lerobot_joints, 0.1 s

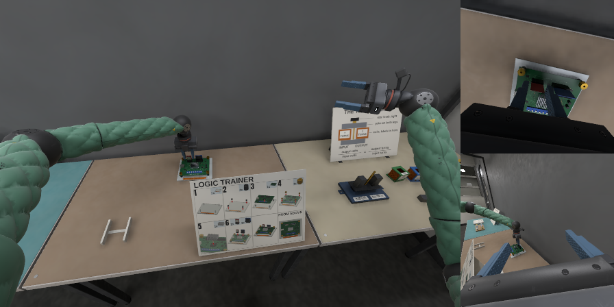R joints 26 42 1 105 -71 63 -57, 793 -370 477, 46 89 -7, 87 -43 23, 110. L joints 75 39 -96 80 -99 73 50, 879 259 67, 0 0 -100, 12 -99 0, 34. Torso joints 801. Base. Camera 149 2 766, 74 3 -68, 4 -100 0
{"right_j1.pos": 26.3, "right_j2.pos": 42.4, "right_j3.pos": 1.5, "right_j4.pos": 105.3, "right_j5.pos": -70.8, "right_j6.pos": 62.9, "right_j7.pos": -57.2, "right_grip.pos": 100, "left_j1.pos": 75.2, "left_j2.pos": 39.3, "left_j3.pos": -96.0, "left_j4.pos": 80.2, "left_j5.pos": -99.2, "left_j6.pos": 72.8, "left_j7.pos": 49.6, "left_grip.pos": 31, "t1.pos": 801.0, "forward.pos": 0.0, "left.pos": 0.0, "turn_left.pos": 0.0}

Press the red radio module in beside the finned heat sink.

{"right_j1.pos": 26.3, "right_j2.pos": 42.4, "right_j3.pos": 1.5, "right_j4.pos": 105.4, "right_j5.pos": -70.8, "right_j6.pos": 62.9, "right_j7.pos": -57.2, "right_grip.pos": 100, "left_j1.pos": 76.4, "left_j2.pos": 40.5, "left_j3.pos": -95.7, "left_j4.pos": 82.7, "left_j5.pos": -100.0, "left_j6.pos": 73.1, "left_j7.pos": 50.9, "left_grip.pos": 31, "t1.pos": 801.1, "forward.pos": 0.0, "left.pos": 0.0, "turn_left.pos": 0.0}
